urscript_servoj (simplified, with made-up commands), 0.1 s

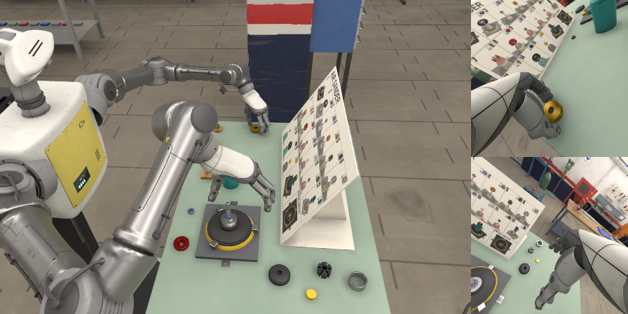R joints 82 58 -40 107 -110 102 -122, 587 -150 316, 0 0 -100, 100 0 0, 104, tips 9 -10 133, 25 112 135, 7 113 135, -11 113 131. L joints 8 71 -4 105 88 -62 -26, 560 502 17, 3 -2 -100, -76 64 -3, 59, tips 12 -13 134, 25 -89 136, 7 -89 135, -11 -43 71. Torso joints 716. Base. Camera 676 -686 910, -13 74 -66, 99 13 -4
right: servoj([1.4244, 1.0079, -0.6998, 1.8624, -1.9254, 1.7765, -2.1251])
right: rq_move(0)
right: set_thumb([0.009, -0.010, 0.133])
right: set_index([0.025, 0.112, 0.135])
right: set_middle([0.007, 0.113, 0.135])
right: set_ring([-0.011, 0.113, 0.131])
left: servoj([0.1333, 1.2320, -0.0742, 1.8247, 1.5309, -1.0820, -0.4459])
left: rq_move(109)
left: set_thumb([0.012, -0.013, 0.134])
left: set_index([0.025, -0.089, 0.136])
left: set_middle([0.007, -0.089, 0.135])
left: set_ring([-0.011, -0.043, 0.071])
set_torso([0.716])
set_base([0.000, 0.000, 0.0000])

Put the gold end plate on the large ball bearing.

left: servoj([0.1327, 1.2318, -0.0748, 1.8251, 1.5297, -1.0814, -0.4455])
left: rq_move(120)
left: set_thumb([0.013, -0.017, 0.134])
left: set_index([0.025, -0.086, 0.136])
left: set_middle([0.007, -0.085, 0.135])
left: set_ring([-0.011, -0.044, 0.072])
